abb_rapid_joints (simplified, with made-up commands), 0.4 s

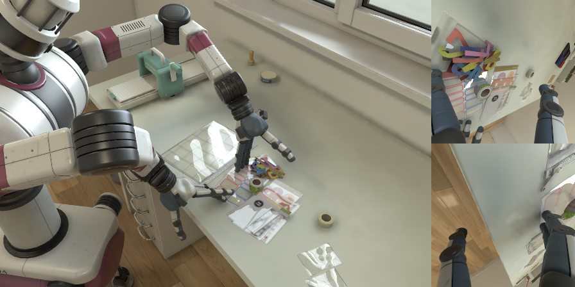R joints 140 -1 45 118 -127 -56 99, 578 4 -14, 54 5 -84, 66 59 46, 126, tips 0 -76 145, 23 75 146, 0 74 147, -23 103 129. L joints 121 48 74 102 74 40 39, 742 157 68, 51 -38 -77, 74 -28 62, 126, tips 0 76 145, 23 -101 131, 0 -101 130, -23 -101 130. Torso joints 72. Camera 760 -662 835, -15 74 -65, 98 17 -3
T_ROB_R: MoveAbsJ [139.9,-1.2,45.0,118.5,-126.8,-55.8,98.9], v10, fine, tool0;
T_ROB_R: g_MoveTo 126.1;
T_ROB_R: Set_thumb [0.0,-75.8,144.8];
T_ROB_R: Set_index [23.0,75.0,146.2];
T_ROB_R: Set_middle [0.0,74.3,146.9];
T_ROB_R: Set_ring [-23.0,102.7,128.9];
T_ROB_L: MoveAbsJ [121.4,47.6,73.7,101.8,73.8,40.2,38.8], v10, fine, tool0;
T_ROB_L: g_MoveTo 126.1;
T_ROB_L: Set_thumb [0.0,75.8,144.8];
T_ROB_L: Set_index [23.0,-100.6,130.8];
T_ROB_L: Set_middle [0.0,-101.2,130.3];
T_ROB_L: Set_ring [-23.0,-101.1,130.4];
Set_torso [72.1];

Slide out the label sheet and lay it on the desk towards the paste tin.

T_ROB_R: MoveAbsJ [140.1,-1.6,44.9,118.0,-125.5,-55.5,97.8], v10, fine, tool0;
T_ROB_R: Set_thumb [0.0,-75.3,145.1];
T_ROB_R: Set_index [23.0,62.4,150.2];
T_ROB_R: Set_middle [0.0,74.2,147.0];
T_ROB_R: Set_ring [-23.0,102.3,128.7];
T_ROB_L: MoveAbsJ [121.2,47.9,73.8,102.0,73.1,39.6,39.2], v10, fine, tool0;
T_ROB_L: Set_thumb [0.0,75.8,144.9];
T_ROB_L: Set_index [23.0,-101.1,130.4];
T_ROB_L: Set_middle [0.0,-101.1,130.4];
